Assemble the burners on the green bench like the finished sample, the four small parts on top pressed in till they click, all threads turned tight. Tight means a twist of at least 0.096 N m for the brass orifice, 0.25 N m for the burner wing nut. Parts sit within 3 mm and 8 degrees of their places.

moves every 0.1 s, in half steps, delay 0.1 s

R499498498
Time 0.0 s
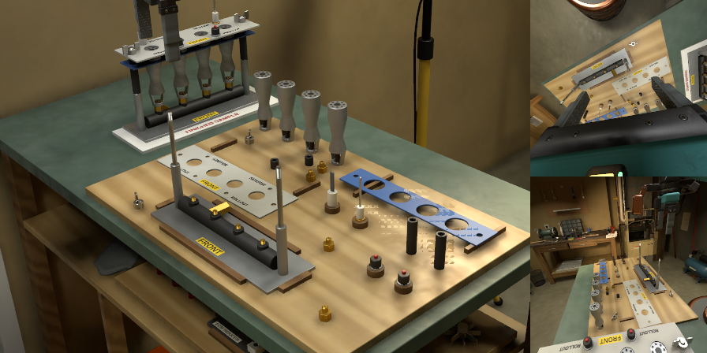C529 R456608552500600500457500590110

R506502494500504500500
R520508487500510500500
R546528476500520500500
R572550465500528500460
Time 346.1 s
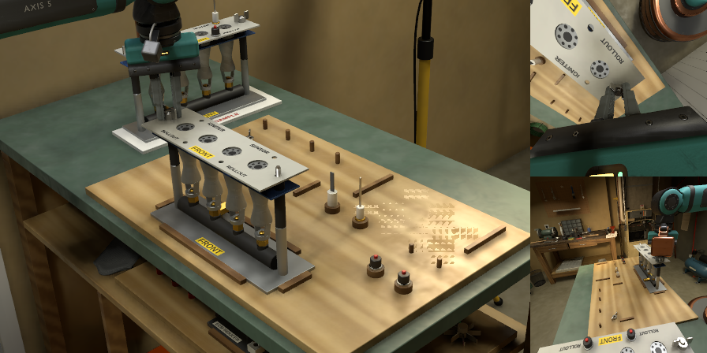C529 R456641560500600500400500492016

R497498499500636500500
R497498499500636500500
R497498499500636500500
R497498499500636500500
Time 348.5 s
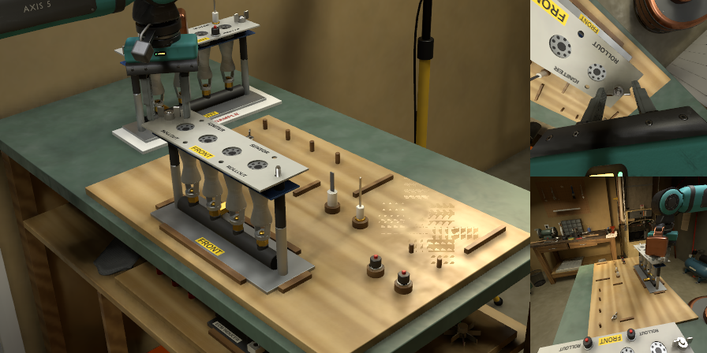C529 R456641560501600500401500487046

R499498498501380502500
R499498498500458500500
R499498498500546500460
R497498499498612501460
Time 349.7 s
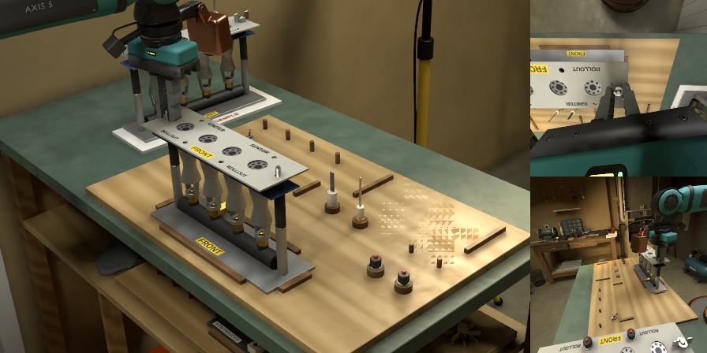C529 R456641560500600500427500569016

R497498499500636500500
R497498499500636500500
R497498499500636500500
R497498499500636500500
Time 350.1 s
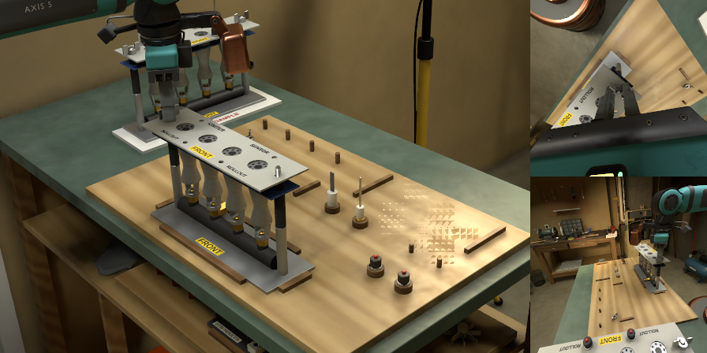C529 R456641560500600500502500600016

R497498499500634500500
R497498499500628500500
R497498499500620500500
R497498499500614500500
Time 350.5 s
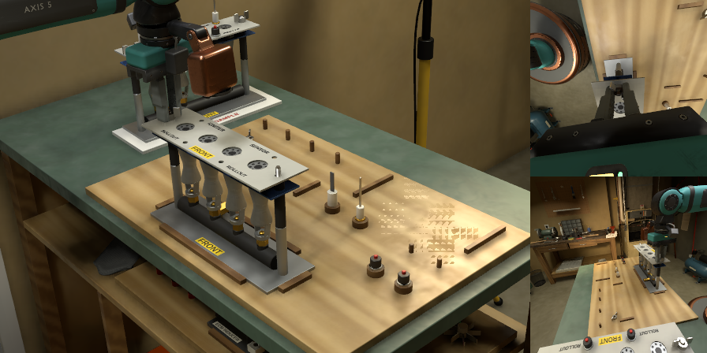C529 R456641560500600500575500566016

R497496499500606500500
R497496499500574500500
hold
R497496499500510500500
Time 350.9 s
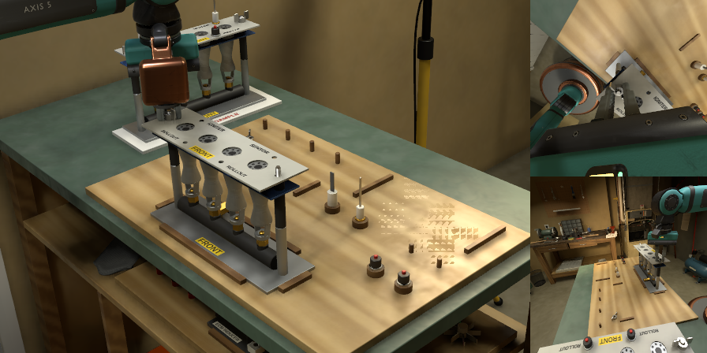C529 R456641560500600500600500508016

hold
hold
R497496499500538500500
R497496499500572500500
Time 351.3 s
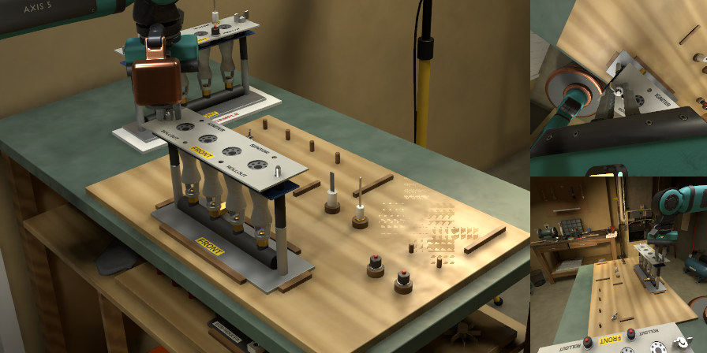C529 R456641560500600500600500504016

R497496499500568500500
hold
R497496499500510500500
R497496499500504500500
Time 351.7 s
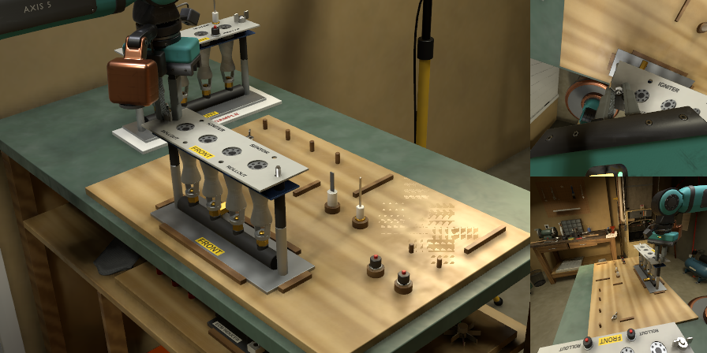C529 R456641560500600500596500471016

hold
hold
R497496499500502500530
hold
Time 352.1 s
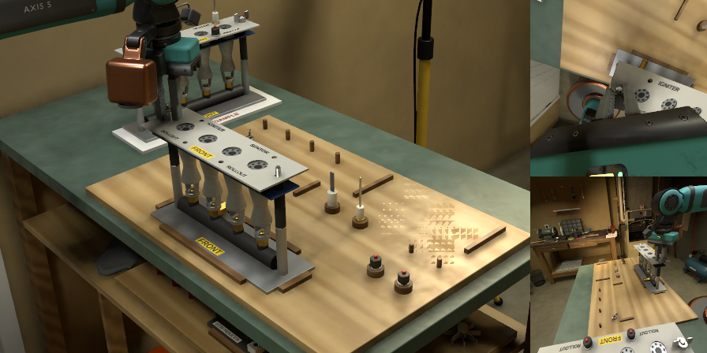C529 R456641560500600500595500470016

hold
hold
R500496500
R501476502500496500500
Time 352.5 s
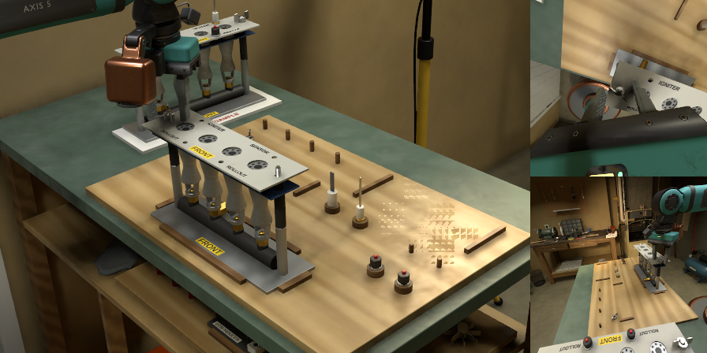C529 R455641560500600500595500470046

R502456508500486500500
R509448523500460500500
R519458542500434500500
R527480556500410500500
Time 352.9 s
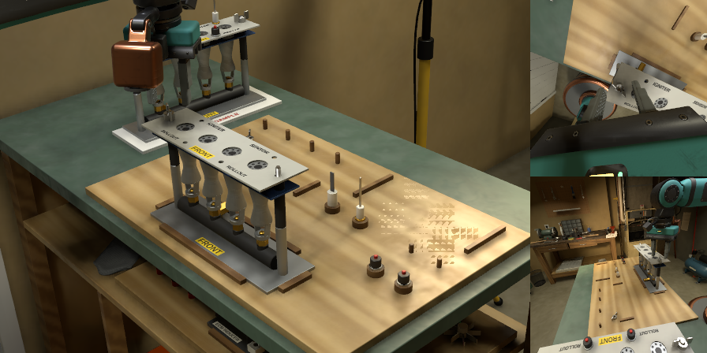C529 R456635562500600500598500478046

R532500565500398500480
R532514567500392500500
R533524569500390500500
R531532570500390500500
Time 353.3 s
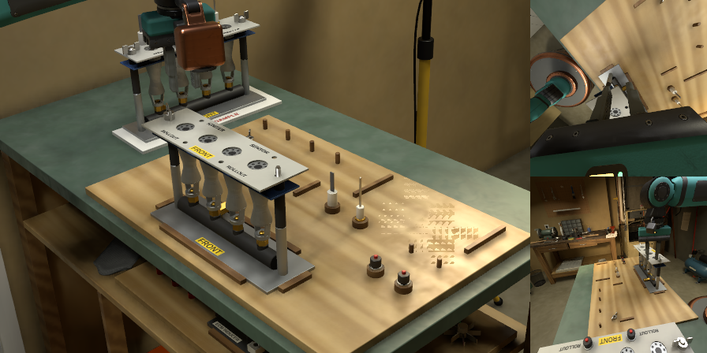C529 R462634573500600499593500536026

R531536570503390501500
R532540567503392501500
R534542566502392499500
R532546567502392499500
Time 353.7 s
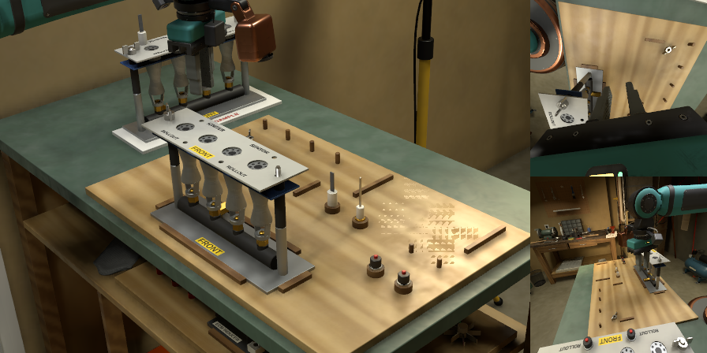C529 R468641587499600500542501591026

R532548567502392499500
R531550566500392500500
R534552566502392499500
R532558567502392499500
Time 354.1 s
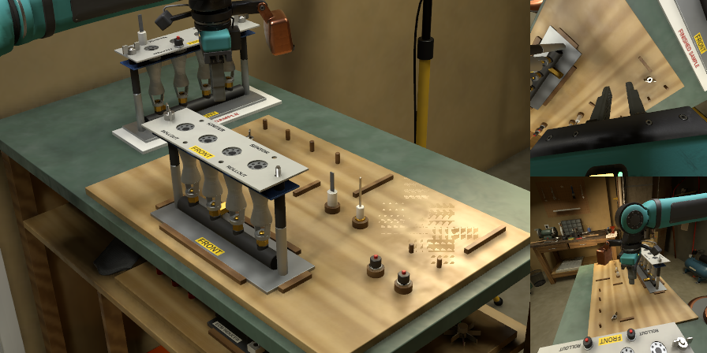C529 R474649598500600499485501599026

R532560565503394501500
R532562565501394502500
R532564565501396502500
R529568562500400500500
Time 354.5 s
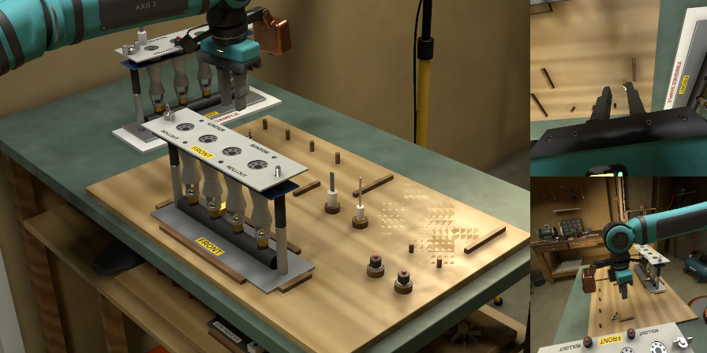C529 R480660610500600500427500569026

R525568555502410499500
R520560540502432499500
R513548525502456499500
R506528510
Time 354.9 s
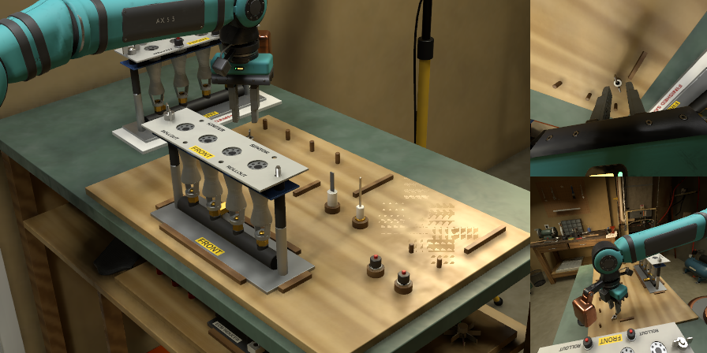C529 R485673621500600499401500516026

hold
hold
R499496498501500502500
hold
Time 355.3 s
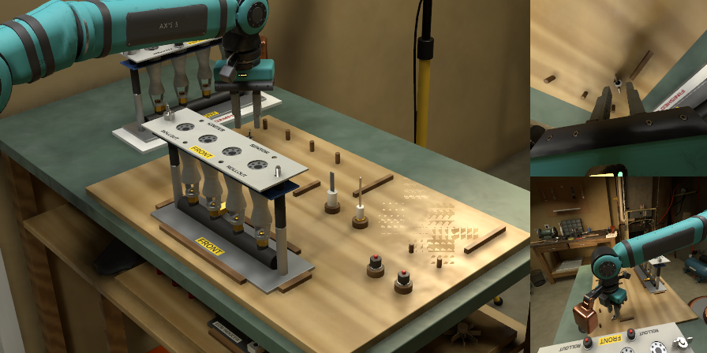C529 R485676622500600500401500510026

R501498497
R500500496
R500510496500506500500
R500520496500512500500
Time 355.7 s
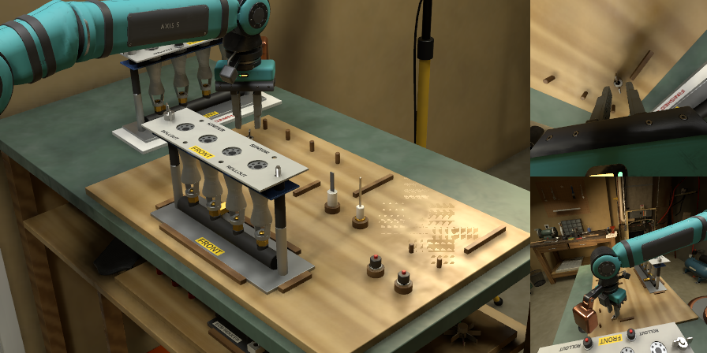C529 R485676622500600500401500510026

R501530497500514500500
R501532497
R499528498
R498522497
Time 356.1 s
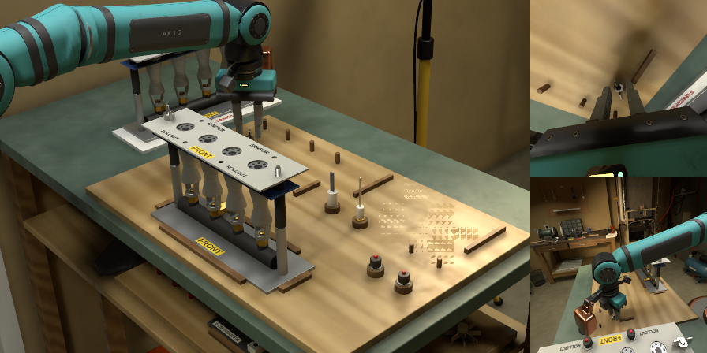C529 R485682622500600500401500517026

hold
R499504498
hold
R499498498500500500474
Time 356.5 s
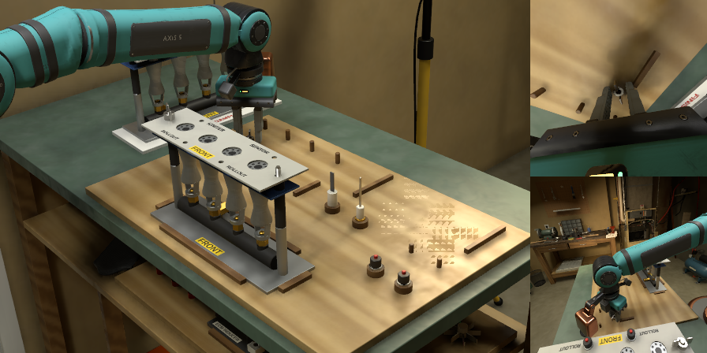C529 R485684622500600500401500517026

hold
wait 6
R500496496
hold
hold
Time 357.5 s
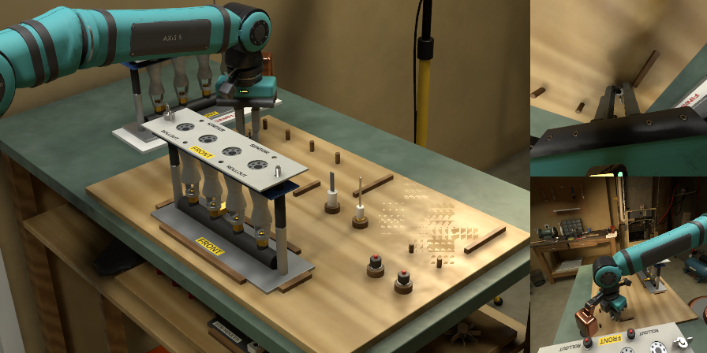C529 R485684622500600500401500517017

hold
R502472492
R502446480
R505414450502496499500
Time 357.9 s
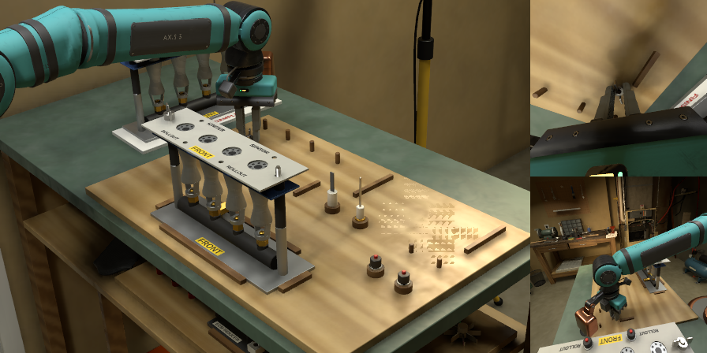C529 R485684621499600500401500517017

R506400419500490500500
R512396389500486500500
R513404372500484500500
R514414362500484500500
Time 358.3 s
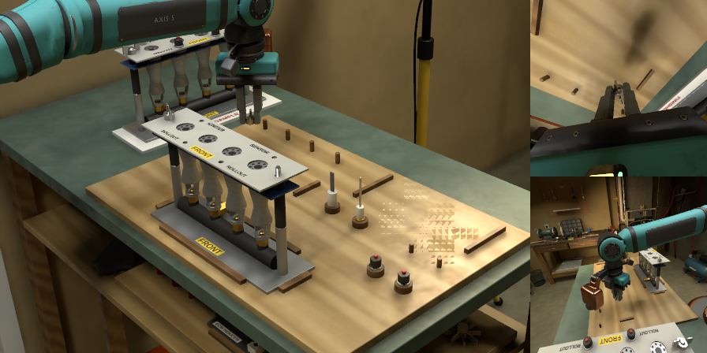C529 R487666607500600500401500511017

R514420358499484498500
R514426355499484498500
R516432354497482499500
R515438352498482501500
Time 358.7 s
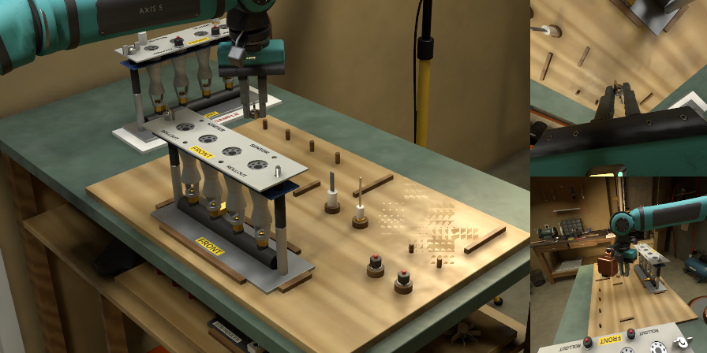C529 R490652582500600501400500501017

R514440351498482501500
R515444348500482500500
R516446347500482500500
R516452347497482499500
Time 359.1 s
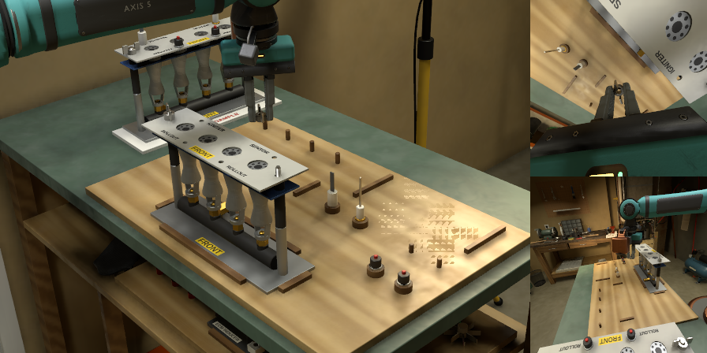C529 R493642556500600501401500489017

R516454347497482499500
R515460345497482499500
R516464347500482500500
R514476362498484501500
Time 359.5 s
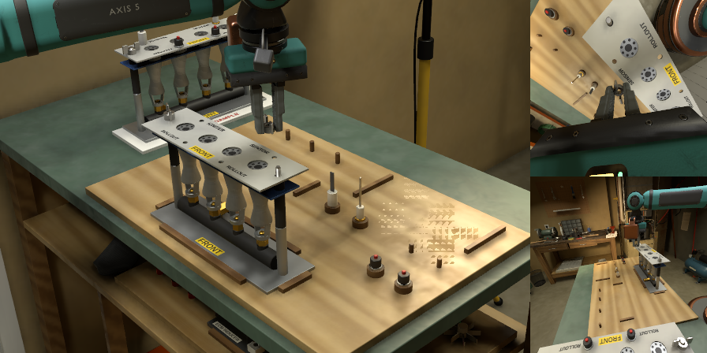C529 R496635529500600501402500478017

R511488383497486499500
R508504418497490499500
R505514450
R503516477
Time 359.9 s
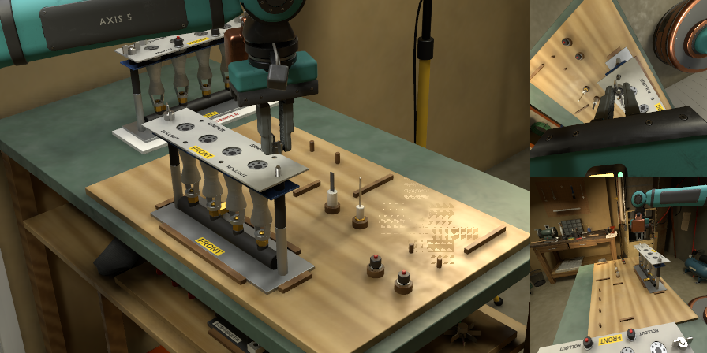C529 R498633509500600500404500470017

hold
R497502499500498500500
hold
hold
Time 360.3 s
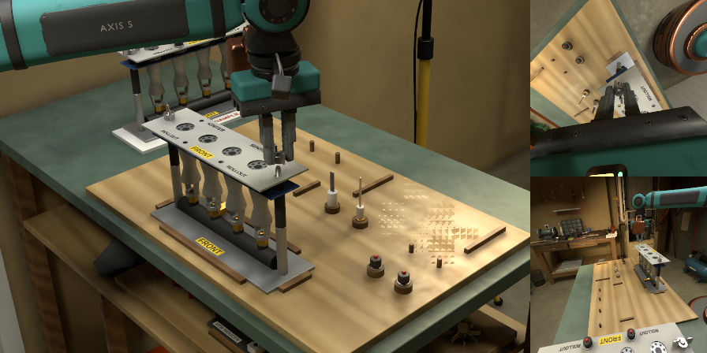C529 R499635507500600500405500470017

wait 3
R497498502
hold
R497498502
hold
hold
R497500502
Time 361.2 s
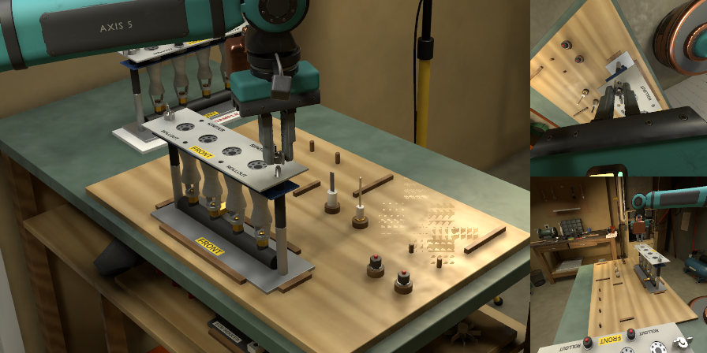C529 R499635508500600500405500469017

R497502502
R497504502
R496506500
R496508500
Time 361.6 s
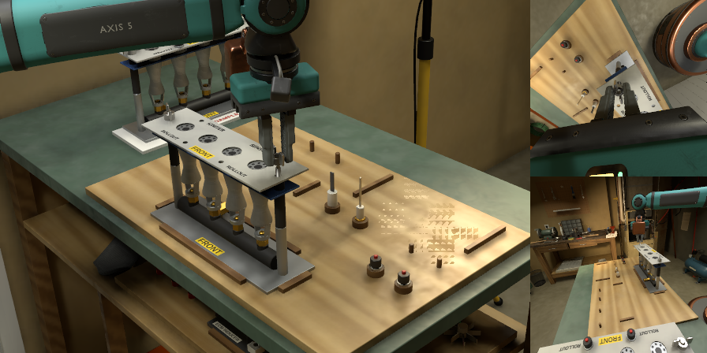C529 R499636508500600500405500469017

R497508499
R498508501
R498510501
R497510499
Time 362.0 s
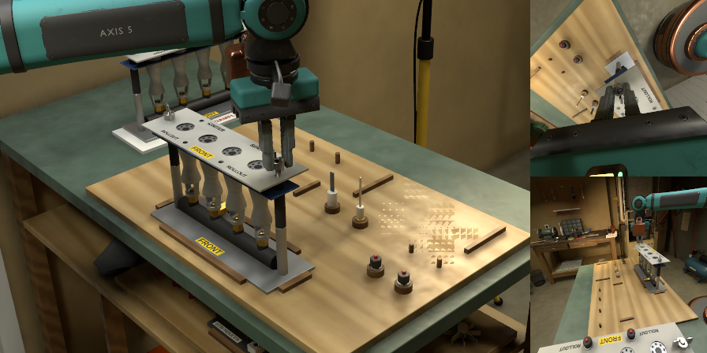C529 R499638508500600500405500469017

R496510500
R497506499
hold
hold
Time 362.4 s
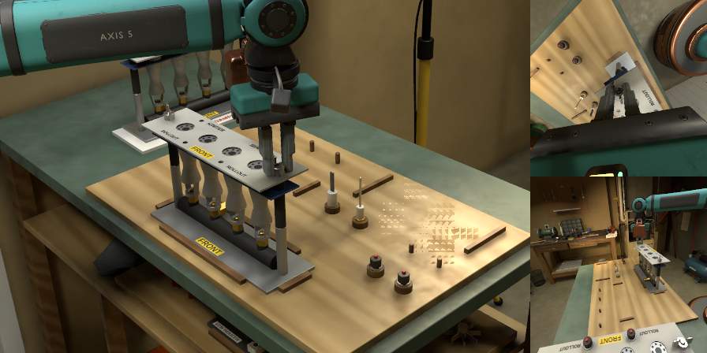C529 R499640508500600500405500469017

R497500502500548500500
R497500502500594500500
R497500502500628500500
R497500502500634500500
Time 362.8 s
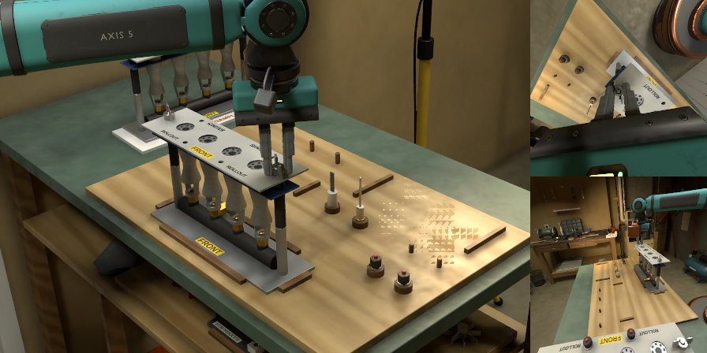C529 R499640508500600500400500503017

R497500502500636500500
R497500502500638500500
R497500502500638500500
R497500502500638500500
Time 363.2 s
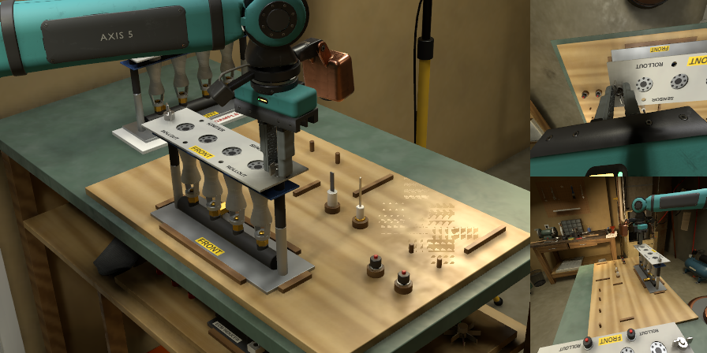C529 R499640508500600500435500576017

R497500502500636500500
R497500502500636500500
R495500503500636500500
R495500503500638500500
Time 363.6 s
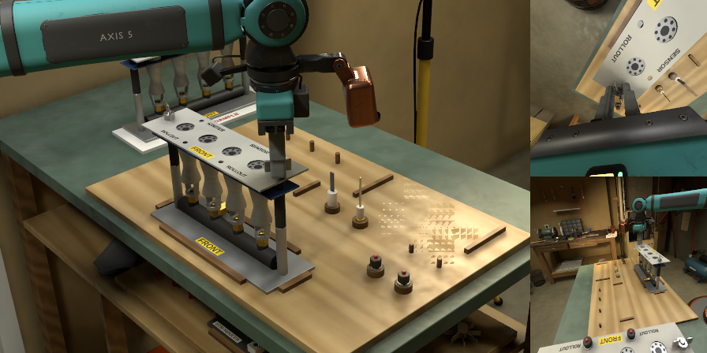C529 R499640508500600500502500600017

R495498503500638500500
R495498503500638500500
R495498503500636500500
R495498503501622502500
